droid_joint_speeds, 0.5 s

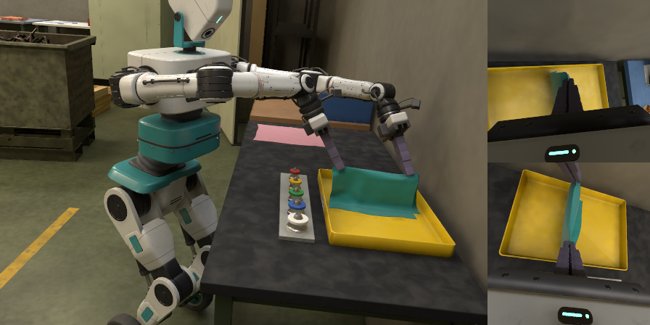R joints 102 4 -99 81 -108 69 53, 583 79 125, 53 14 -84, 46 -88 15, 3. L joints 88 26 -80 49 -91 56 -126, 761 178 123, 54 -33 -77, 38 -72 58, 2. Torso joints 281. Base. Camera 956 -1063 567, -49 79 -36, 84 55 7

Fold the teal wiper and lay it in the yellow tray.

[-0.19, -0.20, -0.10, -0.08, -0.15, -0.20, 0.27, 0.96, -0.11, 0.10, -0.04, -0.07, 0.05, 0.11, -0.24, 0.99, 0.000, 0.000, 0.000, 0.000]
